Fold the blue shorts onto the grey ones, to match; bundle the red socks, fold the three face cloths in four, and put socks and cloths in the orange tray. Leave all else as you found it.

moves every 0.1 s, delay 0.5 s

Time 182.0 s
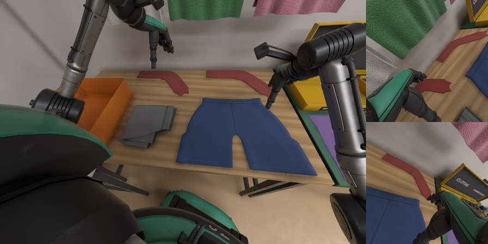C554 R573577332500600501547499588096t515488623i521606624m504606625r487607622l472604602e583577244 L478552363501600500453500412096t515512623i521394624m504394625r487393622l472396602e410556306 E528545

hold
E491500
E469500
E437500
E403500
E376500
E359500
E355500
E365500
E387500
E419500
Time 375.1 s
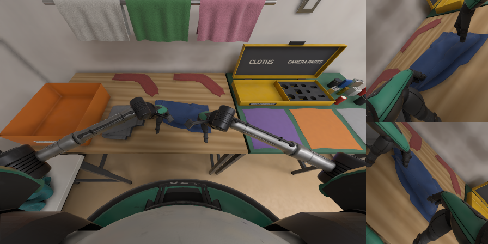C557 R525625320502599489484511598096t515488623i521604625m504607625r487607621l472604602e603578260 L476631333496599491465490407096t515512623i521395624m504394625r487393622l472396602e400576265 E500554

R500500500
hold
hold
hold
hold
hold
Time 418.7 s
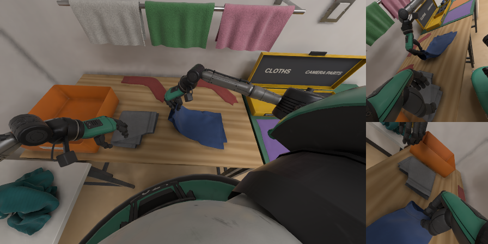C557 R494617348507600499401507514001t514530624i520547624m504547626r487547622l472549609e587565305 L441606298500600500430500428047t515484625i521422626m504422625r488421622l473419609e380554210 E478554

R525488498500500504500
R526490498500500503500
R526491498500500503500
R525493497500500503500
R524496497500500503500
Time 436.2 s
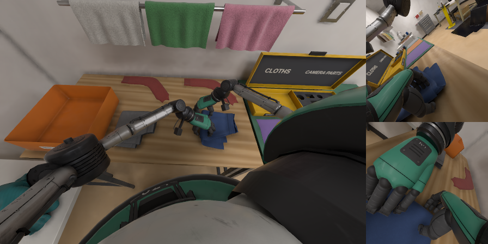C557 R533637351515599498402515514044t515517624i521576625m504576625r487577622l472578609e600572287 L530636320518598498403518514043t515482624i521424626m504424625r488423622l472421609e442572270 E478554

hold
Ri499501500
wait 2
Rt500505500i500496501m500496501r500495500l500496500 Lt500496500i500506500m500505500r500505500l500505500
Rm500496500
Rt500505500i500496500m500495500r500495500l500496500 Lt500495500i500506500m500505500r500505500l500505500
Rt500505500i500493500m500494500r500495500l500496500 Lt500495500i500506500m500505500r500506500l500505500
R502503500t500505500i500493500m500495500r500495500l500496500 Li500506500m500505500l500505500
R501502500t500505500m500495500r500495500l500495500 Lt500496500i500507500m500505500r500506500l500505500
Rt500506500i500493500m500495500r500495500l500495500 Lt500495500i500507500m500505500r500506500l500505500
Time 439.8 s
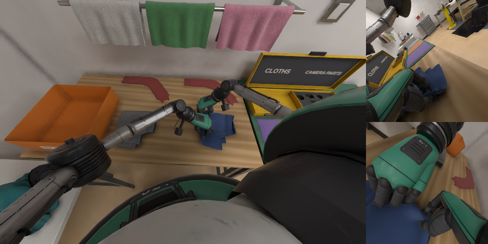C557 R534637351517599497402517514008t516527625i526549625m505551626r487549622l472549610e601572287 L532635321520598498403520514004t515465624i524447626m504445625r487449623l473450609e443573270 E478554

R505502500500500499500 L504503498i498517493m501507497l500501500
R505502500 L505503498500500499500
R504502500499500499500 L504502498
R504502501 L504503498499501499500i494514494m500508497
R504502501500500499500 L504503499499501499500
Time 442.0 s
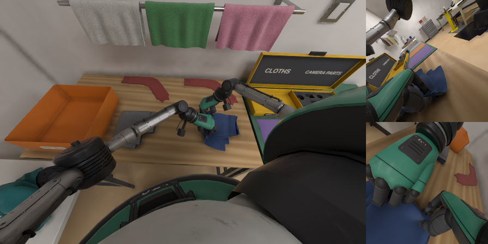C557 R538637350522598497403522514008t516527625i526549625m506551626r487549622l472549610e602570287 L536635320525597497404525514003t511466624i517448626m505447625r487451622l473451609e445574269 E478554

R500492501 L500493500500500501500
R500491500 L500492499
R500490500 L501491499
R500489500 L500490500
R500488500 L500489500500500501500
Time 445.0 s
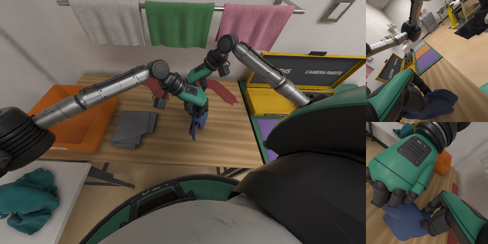C557 R516595349514599499401514509007t516527625i526549625m506551626r487549622l472549610e594566299 L515594318514599499401514509003t511466624i517448626m505447625r487451622l473451609e417553273 E478554

R481498499500499500500 L481498499
R481499499 L481498499
R481498499500499501500 L482498499
R482498499 L482499499500499500500
R483498499 L483499499
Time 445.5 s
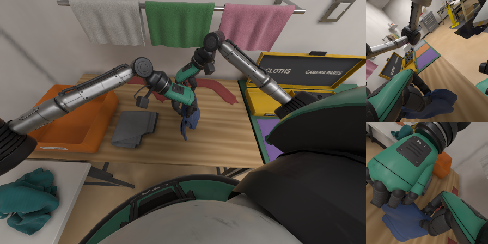C557 R505593348514599499401514507007t516527625i526549625m506551626r487549622l472549610e585568304 L505593318514599499401514507003t511466624i517448626m505447625r487451622l473451609e410553268 E478554

R483499499501499500500 L483499499
R483499499 L483499499
R484499499 L484499499
R484498499 L485499499
R485499499 L486499499
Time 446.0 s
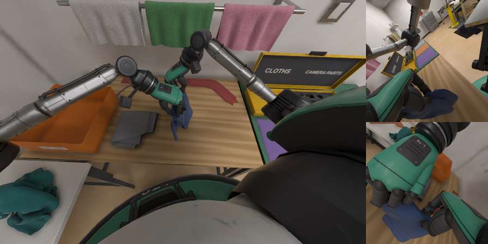C557 R495593348514599499401514506007t516527625i526549625m506551626r487549622l472549610e577570307 L495592317514599500401514506003t511466624i517448626m505447625r487451622l473451609e404553264 E478554

R486499499 L486499499500499500500
R487499499 L487499499
R487499499500499500500 L487499499
R489500499 L489500499
R493499500 L493500500e496496498
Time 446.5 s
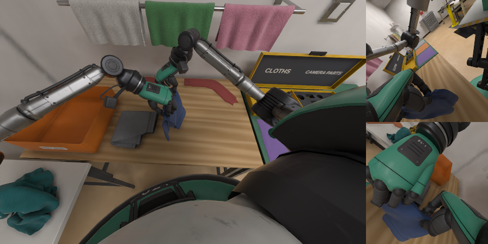C557 R486593348514599500401514506007t516527625i526549625m506551626r487549622l472549610e570570310 L486592317514599500401514506003t511466624i517448626m505447625r487451622l473451609e400553260 E478554

R498499500 L498499500499500501500
hold
hold
hold
hold
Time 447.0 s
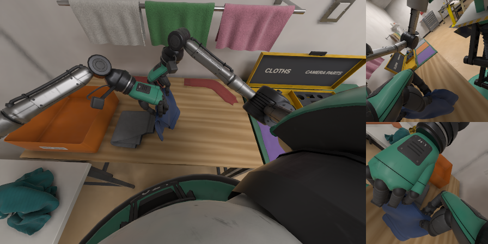C557 R479593347514599499401514505007t516527625i526549625m506551626r487549622l472549610e565570311 L480592317514599500401514506003t511466624i517448626m505447625r487451622l473451609e397552257 E478554

hold
hold
hold
hold
hold
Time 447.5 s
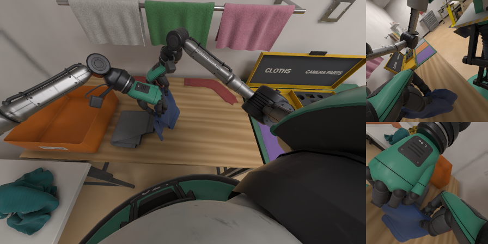C557 R479592347514599499401514505007t516527625i526549625m506551626r487549622l472549610e565570311 L480591317513599499401513506003t511466624i517448626m505447625r487451622l473451609e397552257 E478554

hold
hold
hold
hold
hold
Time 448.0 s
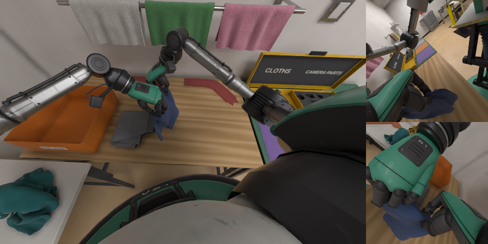C557 R479592347514599499401514505007t516527625i526549625m506551626r487549622l472549610e565570311 L480591317513599499401513506003t511466624i517448626m505447625r487451622l473451609e397552257 E478554

hold
R496501500 L496502500
R492503500 L492503500
R489504500 L489504500
R488504500 L488505499
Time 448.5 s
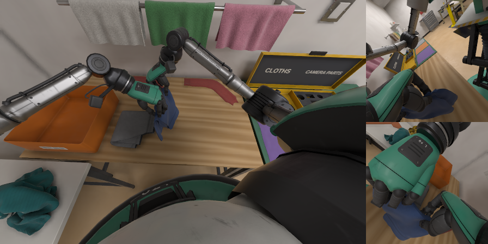C557 R479592347514599499401514505007t516527625i526549625m506551626r487549622l472549610e565570311 L480591317513599499401513506003t511466624i517448626m505447625r487451622l473451609e397552257 E478554

R488505501 L488505499
R488505500500501500500 L488505500501500500500
R488505500 L487506500
R487506501 L486507500
R486507501 L486507500
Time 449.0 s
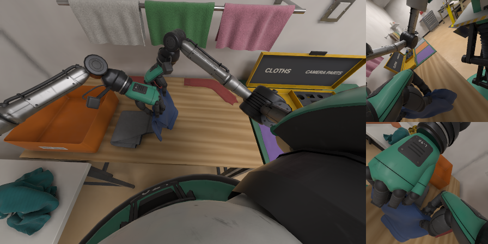C557 R476594347514599499401514505007t516527625i526549625m506551626r487549622l472549610e561571311 L476593317513599499401513506003t511466624i517448626m505447625r487451622l473451609e395552255 E478554

R486507500 L485508500
R486508500 L485508500500499499500
R486508501 L486509500
R485509501 L486510500
R485510500 L486511500
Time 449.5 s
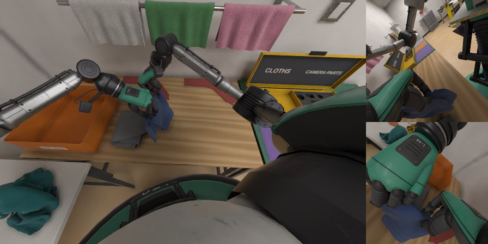C557 R469597348514599499401514506007t516527625i526549625m506551626r487549622l472549610e556571312 L469596317514599500401514506003t511466624i517448626m505447625r487451622l473451609e393553252 E478554

R486511500500500499500 L485511501500500499500
R486511500 L485511501
R485511501 L484511500
R484510501500499499500 L484510500500500500500e498499496
R483509501 L483509500e498499497
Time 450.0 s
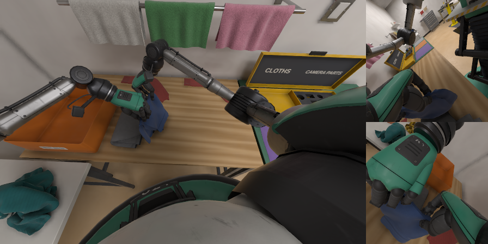C557 R461602348514599499401514506007t516527625i526549625m506551626r487549622l472549610e549572311 L462601318515599500401515505003t511466624i517448626m505447625r487451622l473451609e392555248 E478554

R482508501501500499500 L482509500500500499500e498500497
R482509500 L481509500
R481507500 L481508501
R482507501500500500500 L482508501500500500500
R483507501 L482508500
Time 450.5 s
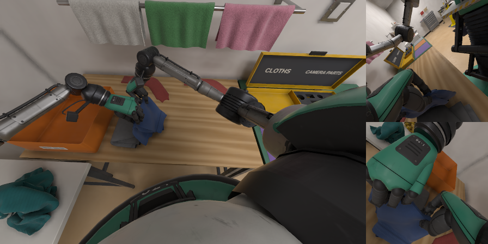C557 R453608349516599498401516505007t516527625i526549625m506551626r487549622l472549610e540571311 L454607318516599500401516505003t511466624i517448626m505447625r487451622l473451609e391556246 E478554

R484508500 L483508500
R485509500 L484509500
R485509501 L485510500
R485510501 L486510500500500501500
R486510501501500502500 L487511501
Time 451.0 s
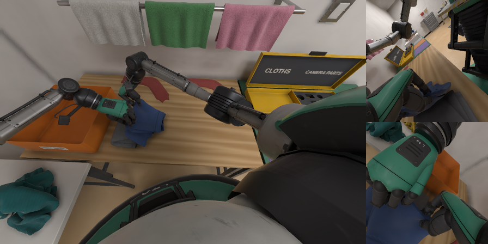C557 R443613349517599498402517506007t516527625i526549625m506551626r487549622l472549610e530568310 L444612319517598500402517505003t511466624i517448626m505447625r487451622l473451609e390557244 E478554

R488510501e490495498 L488511500500500502500
R490510500500500502500e491493499 L489510500
R490509500e490493499 L490509500500500502500
R492509500500500502500e491495498 L491509500500500502500
R493509500e493497498 L492510500500500502500
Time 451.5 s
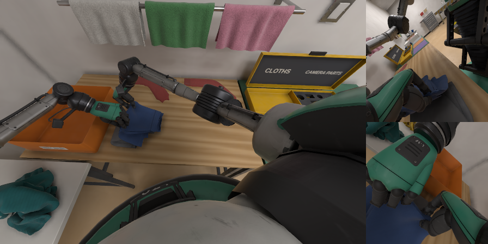C557 R435618349517599498402517506007t516527625i526549625m506551626r487549622l472549610e521566307 L436617319517599500402517506003t511466624i517448626m505447625r487451622l473451609e390559244 E478554

R494509501e493495497 L493508500
R495509500500500502500e493497497 L495509500500499502500
R495507500e494497497 L495508500
R496507500e495496497 L496508500500500502500
R497508500501500501500e495498498 L497508499
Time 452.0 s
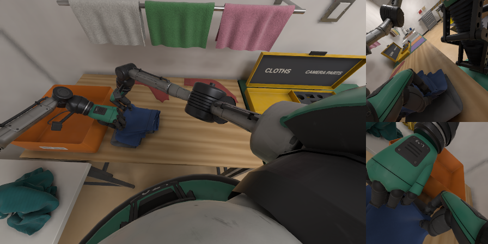C557 R430623350514599499401514506007t516527625i526549625m506551627r487549622l472549610e517563307 L430623319514599500401514506003t511466624i517448626m505447625r487451622l473451609e391559245 E478554

R498506501e496498498 L497506500
R499505500500500501500e498499499 L498505499500500501500
R500504500e500501500
hold
hold
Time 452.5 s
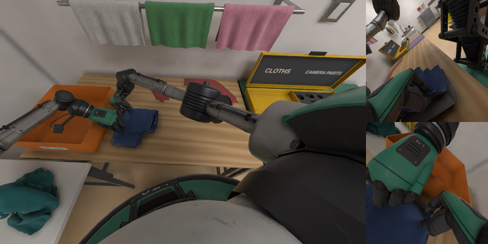C557 R427628350512599499401512506007t516527625i526549625m506551627r487549622l472549610e513561305 L428627320512599500401512505003t511466624i517448626m505447625r487451622l473451609e392560245 E478554

hold
hold
hold
R500502500500500501500l500501500 L498502500m500507497l500499500
R499501500500500502500t501522493i494492496m499498497r500505500l499505500 L497501500500500502500t505481494i503508497m499500499r500497500l498494501
R499501501t500506498i495509501m498511499r500514500l498517501 L496501500t504500499i503493500m499488500r499483501l498484501
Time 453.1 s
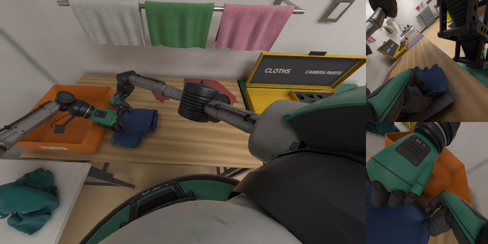C557 R426629350511599500401511506007t516527625i526549625m506551627r487549622l472549610e512560305 L427628320511599500401511506003t511466624i517448626m505447625r487451622l473451609e392560246 E478554

R499500500499500502500t500494499i496522500m498525501r499522500l499523500e503499503 L496500499500500502500t503513500i503480500m500485500r499478501l499477501
R498499500500500503500t500490500i497522499m499520499r501517499e505499505 L497499499500500502500t502516500i502480500m500481500r500476500l501479499
R498498500t500489500i498520497m500515498r501509499l501510499e505499504 L498498500500500502500t501517500i502480498m500486500r501488499
R499498500500500502500t500491500i499509499m500504498r501507499l502507499e503499503 L499497501500500502500t500507500m500492500l501494499
R500498500500500502500i500501500m500501500e504500503 L499497500500500502500t500501500i500497499m500498500
R500498500500500502500m500499500r500504500e504500503 L499497500i500502500
R499498499500500502500t500500501r500501500e504500503 L499498500500500501500i500504501
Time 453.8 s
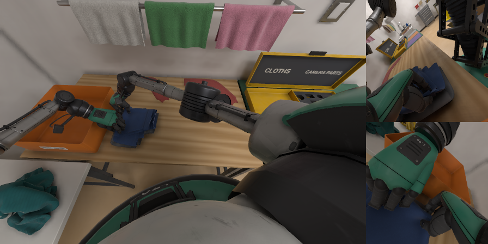C557 R426629350508600499401508506024t515526624i522563626m504567627r486565622l471567610e514561306 L426628320508600500401508506020t515471624i520437626m504436625r486433623l471433611e391560245 E478554

R499498500500500502500t500503500m500499500e504499503 L498498500500500502500
R499498500500500502500e503499503 L498498500
R499497500500500502500t500503500e503499503 L499497500
R499497500500500502500e504499503 L499497500500500501500
R500496500500500502500 L499496500
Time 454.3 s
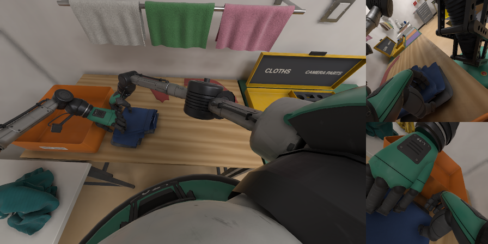C557 R425628350505600500400505506044t515516624i521575625m504575625r487575621l473576609e516560308 L425627320505600500400505506041t515481624i521424625m504426625r487425622l472424609e391559245 E478554

R500495500 L500495500500500501500
R501493500500500501500 L501492500500500501500
R501490499 L501490500500500501500
R502487500500500501500 L502487500
R503485500 L503485500500500501500
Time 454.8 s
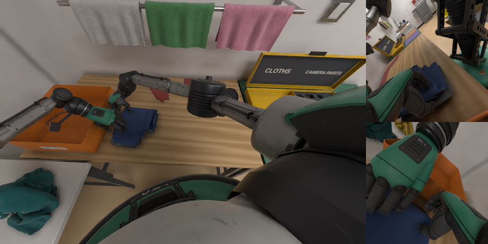C557 R424626350501600500400501506040t515519624i521574625m504574625r487575621l473576609e518560309 L424625320503600500400503506040t515481624i521426625m504426625r487425622l472424609e390558245 E478554

R503484500 L503484500
R503484500500500501500 L503484500e496491499
R504485500 L503484499500499500500
R506485500500501501500 L503484499500498500500
R508485500499502501500 L503483498500497499500
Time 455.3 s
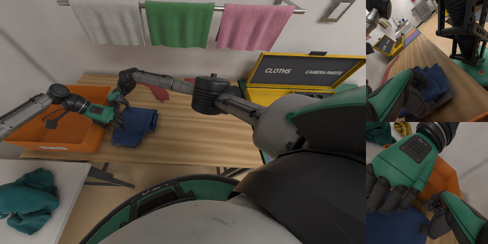C557 R425621350499600500400499506040t515520624i521574625m504574625r487575621l473576609e522559312 L424620320501600500400501506040t515481624i521426625m504426625r487425622l472424609e389556244 E478554

R510484501499503500500 L503482497500496499500
R512484502500504500500 L504482495500495499500
R513484502500505500500e519493509 L505482495500494499500
R515484502500506500500 L504481494500493499500
R516483502500506500500 L504480493500493499500
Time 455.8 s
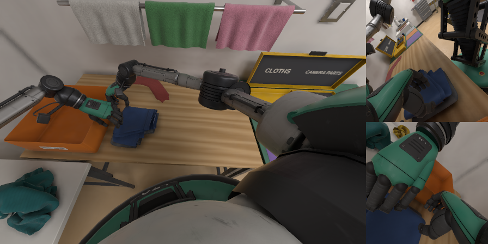C557 R427613350497600500400497507040t515520624i521574625m504574625r487575621l473576609e529557315 L426612319500600501400500504040t515481624i521426625m504426625r487425622l472424609e387552242 E478554

R517483502500506500500 L505479493500492498500
R516484502500506500500 L505481493500492498500
R511489502499504500500 L503488496
R504496501
R500500500500500500500
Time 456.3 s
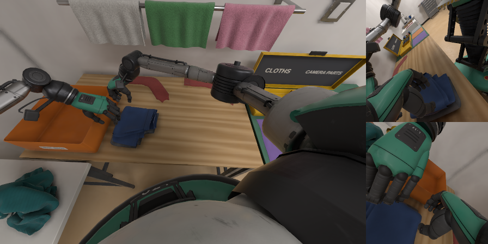C557 R434604351497600501401497516040t515520624i521574625m504574625r487575621l473576609e539554319 L428602317502600501400502493040t515481624i521426625m504426625r487425622l472424609e383549237 E478554

L499500500
hold
hold
hold
R504501505500504500500
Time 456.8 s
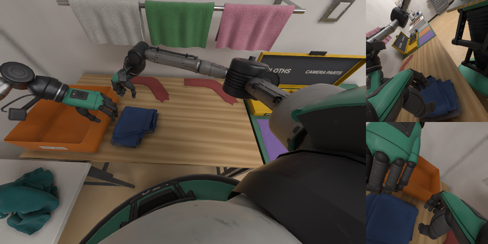C557 R439599352497600500403497523040t515520624i521574625m504574625r487575621l473576609e544553321 L429596315503600501401504485040t515481624i521426625m504426625r487425622l472424609e381547233 E478554

R509502511500508500500
R512503514500510500500
R513504515500511500500
R514506516500512500500
R516507517500512500500
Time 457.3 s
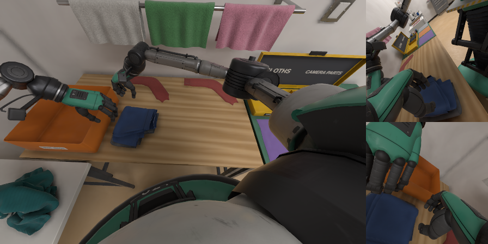C557 R440599353497600501403497525040t515520624i521574625m504574625r487575621l473576609e545553321 L429596314504600501401504485040t515481624i521426625m504426625r487425622l472424609e382547233 E478554

R516508518500513500500
R516509520500513500500
R517511521500513500500
R517512521500513500500e506501499
R517514522500514499500e504500499
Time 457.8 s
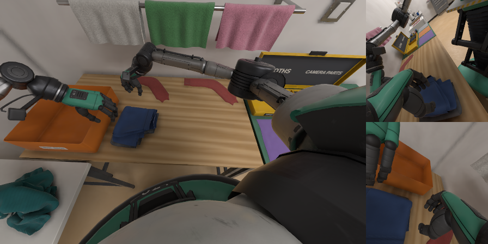C557 R447602361497600501410497544040t515520624i521574625m504574625r487575621l473576609e550554321 L429596314504600501401504485040t515481624i521426625m504426625r487425622l472424609e382547233 E478554

R517516523501514499500
R518520524500514499500
R519522526500514499500
R519524527500513499500
R518526526499512499500
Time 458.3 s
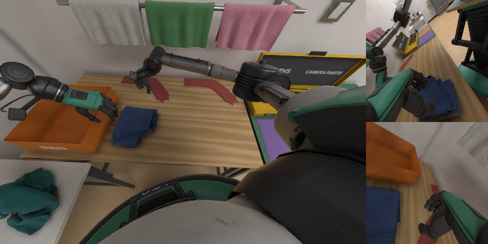C557 R456608372497600501424497565040t515520624i521574625m504574625r487575621l473576609e553555320 L429596315504600501401504485040t515481624i521426625m504426625r487425622l472424609e381547233 E478554

R515525522499511499500
R512523518500509499500
R508520511500506500500
R504517506500503500500
R502513503
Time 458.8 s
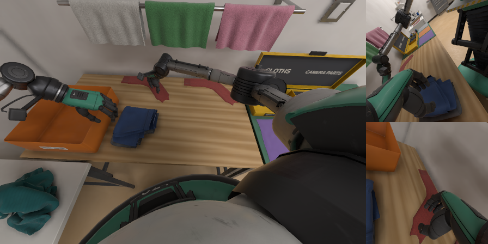C557 R466621386499600500442499581040t515520624i521574625m504574625r487575621l473576609e550559319 L429596314504600501401504485040t515481624i521426625m504426625r487425622l472424609e381547233 E478554

R501510501
R500509500
R500508499
R500506500
R500505500
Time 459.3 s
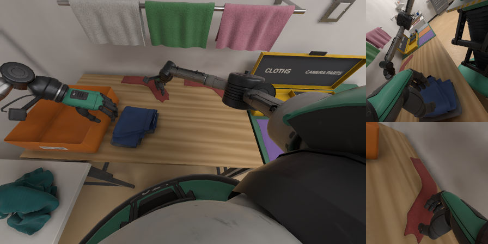C557 R470631392500600499450500587040t515520624i521574625m504574625r487575621l473576609e545562317 L429596314504600501401504485040t515481624i521426625m504426625r487425622l472424609e382547233 E478554

hold
hold
hold
R500501500
R500503500
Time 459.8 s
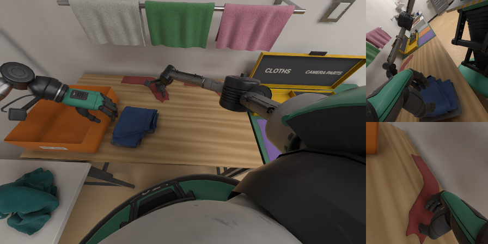C557 R470635392500600500450500587040t515520624i521574625m504574625r487575621l473576609e543563316 L429596315504600501401504485040t515481624i521426625m504426625r487425622l472424609e382547233 E478554

R499505499500501500500
R499505500
R500505500
R500505500
R500499500
R501499500
